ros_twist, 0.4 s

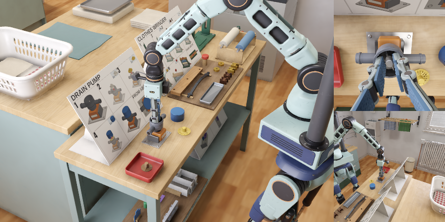R 472 300 103, -1 0 -100, 57 -82 0, 17. Camera -443 1108 1051, 58 -55 -60, -69 -73 0

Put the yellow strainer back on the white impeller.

twist: {linear: {x: -0.001, y: -0.003, z: 0.037}, angular: {x: 0.01, y: -0.02, z: 0.00}}
gripper: {position: 0.018}
